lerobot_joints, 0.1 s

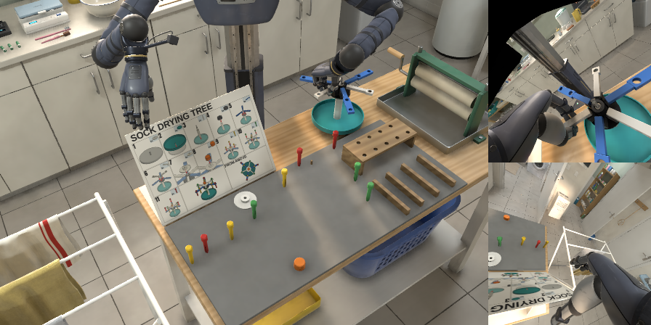R joints 40 38 -24 116 36 -100 35, 546 -240 1194, 0 0 -100, 100 0 0, 96, tips 15 -12 123, 21 106 124, 4 106 125, -13 107 122, -28 104 102. L joints -1 59 -17 121 92 -104 -104, 254 295 1030, -2 0 -100, 81 58 -2, 9, tips 15 -34 124, 24 -59 125, 6 -59 125, -10 -43 56, -22 -42 51. Torso joints 896. Base. Camera 1545 81 1984, -71 -5 -71, -1 100 -5
{"right_j1.pos": 40.0, "right_j2.pos": 37.7, "right_j3.pos": -24.0, "right_j4.pos": 116.2, "right_j5.pos": 35.9, "right_j6.pos": -99.7, "right_j7.pos": 34.5, "right_grip.pos": 100, "right_thumb_x.pos": 15.0, "right_thumb_y.pos": -12.1, "right_thumb_z.pos": 123.1, "right_index_x.pos": 21.1, "right_index_y.pos": 105.7, "right_index_z.pos": 124.2, "right_middle_x.pos": 4.0, "right_middle_y.pos": 106.3, "right_middle_z.pos": 125.3, "right_ring_x.pos": -12.5, "right_ring_y.pos": 106.7, "right_ring_z.pos": 121.6, "right_little_x.pos": -28.2, "right_little_y.pos": 104.4, "right_little_z.pos": 102.2, "left_j1.pos": -0.7, "left_j2.pos": 59.5, "left_j3.pos": -16.7, "left_j4.pos": 120.9, "left_j5.pos": 91.6, "left_j6.pos": -104.3, "left_j7.pos": -104.3, "left_grip.pos": 10, "left_thumb_x.pos": 15.0, "left_thumb_y.pos": -34.2, "left_thumb_z.pos": 123.9, "left_index_x.pos": 23.6, "left_index_y.pos": -58.6, "left_index_z.pos": 125.1, "left_middle_x.pos": 6.4, "left_middle_y.pos": -58.8, "left_middle_z.pos": 125.2, "left_ring_x.pos": -10.0, "left_ring_y.pos": -42.9, "left_ring_z.pos": 56.3, "left_little_x.pos": -21.7, "left_little_y.pos": -41.6, "left_little_z.pos": 50.7, "t1.pos": 895.7, "forward.pos": 0.0, "left.pos": 0.0, "turn_left.pos": 0.0}

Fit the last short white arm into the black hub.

{"right_j1.pos": 39.9, "right_j2.pos": 37.7, "right_j3.pos": -24.0, "right_j4.pos": 116.3, "right_j5.pos": 35.9, "right_j6.pos": -99.8, "right_j7.pos": 34.6, "right_grip.pos": 100, "right_thumb_x.pos": 14.9, "right_thumb_y.pos": -12.0, "right_thumb_z.pos": 123.1, "right_index_x.pos": 21.1, "right_index_y.pos": 105.6, "right_index_z.pos": 124.3, "right_middle_x.pos": 3.9, "right_middle_y.pos": 106.3, "right_middle_z.pos": 125.3, "right_ring_x.pos": -12.6, "right_ring_y.pos": 106.7, "right_ring_z.pos": 121.6, "right_little_x.pos": -28.2, "right_little_y.pos": 104.3, "right_little_z.pos": 102.2, "left_j1.pos": -2.6, "left_j2.pos": 60.4, "left_j3.pos": -15.0, "left_j4.pos": 119.9, "left_j5.pos": 92.4, "left_j6.pos": -101.4, "left_j7.pos": -102.9, "left_grip.pos": 0, "left_thumb_x.pos": 16.1, "left_thumb_y.pos": -45.8, "left_thumb_z.pos": 120.3, "left_index_x.pos": 22.6, "left_index_y.pos": -52.8, "left_index_z.pos": 123.1, "left_middle_x.pos": 6.0, "left_middle_y.pos": -53.1, "left_middle_z.pos": 122.9, "left_ring_x.pos": -10.1, "left_ring_y.pos": -43.1, "left_ring_z.pos": 56.3, "left_little_x.pos": -21.0, "left_little_y.pos": -40.8, "left_little_z.pos": 51.1, "t1.pos": 895.9, "forward.pos": 0.1, "left.pos": 0.1, "turn_left.pos": 0.0}
